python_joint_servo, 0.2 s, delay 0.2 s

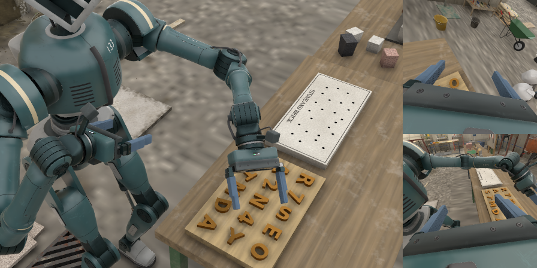R joints 40 38 -3 125 -67 88 -29, 350 -124 317, 2 93 -38, 99 4 13, 110. L joints 76 21 -69 78 -118 46 24, 658 -23 194, 61 -58 -54, -60 -78 16, 110. Torso joints 422. Base. Camera 928 -624 1020, -43 58 -69, 80 60 1
right.servo_j([0.703, 0.668, -0.044, 2.173, -1.173, 1.535, -0.499])
right.gripper.move(0.110)
left.servo_j([1.318, 0.362, -1.199, 1.366, -2.060, 0.806, 0.419])
left.gripper.move(0.110)
torso.move(0.422)
base.move(0.000, 0.000, 0.000)

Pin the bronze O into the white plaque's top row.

right.servo_j([0.708, 0.668, -0.045, 2.172, -1.172, 1.535, -0.496])
left.servo_j([1.417, 0.328, -1.340, 1.330, -2.130, 0.778, 0.465])
torso.move(0.420)
